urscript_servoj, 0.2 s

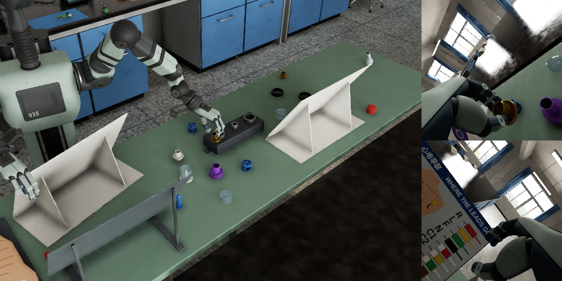R joints 149 22 35 97 18 -3 -30, 617 -99 311, 33 13 -94, 87 35 35, 38, tips 13 14 104, 20 65 105, 5 64 105, -9 34 56. L joints 142 10 -58 123 -33 31 -3, 416 534 146, 25 17 -95, -75 -59 -30, 16, tips 12 -25 104, 21 -54 106, 6 -51 105, -9 -36 47. Torso joints 669. Base. Camera 1515 -26 1097, -70 35 -62, 44 90 0
servoj([2.6026, 0.3799, 0.6031, 1.6861, 0.3175, -0.0597, -0.5234]) # right
rq_move(135) # right
set_thumb([0.013, 0.014, 0.104]) # right
set_index([0.020, 0.065, 0.105]) # right
set_middle([0.005, 0.064, 0.105]) # right
set_ring([-0.009, 0.034, 0.056]) # right
servoj([2.4786, 0.1820, -1.0086, 2.1524, -0.5781, 0.5384, -0.0600]) # left
rq_move(205) # left
set_thumb([0.012, -0.025, 0.104]) # left
set_index([0.021, -0.054, 0.106]) # left
set_middle([0.006, -0.051, 0.105]) # left
set_ring([-0.009, -0.036, 0.047]) # left
set_torso([0.669])
set_base([0.000, 0.000, 0.0000])

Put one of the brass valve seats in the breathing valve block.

servoj([2.6014, 0.3796, 0.6028, 1.6846, 0.3172, -0.0598, -0.5238]) # right
servoj([2.5125, 0.2272, -1.1040, 2.1100, -0.5874, 0.3706, -0.0581]) # left
rq_move(253) # left
set_thumb([0.014, -0.038, 0.100]) # left
set_index([0.018, -0.045, 0.103]) # left
set_middle([0.005, -0.047, 0.103]) # left
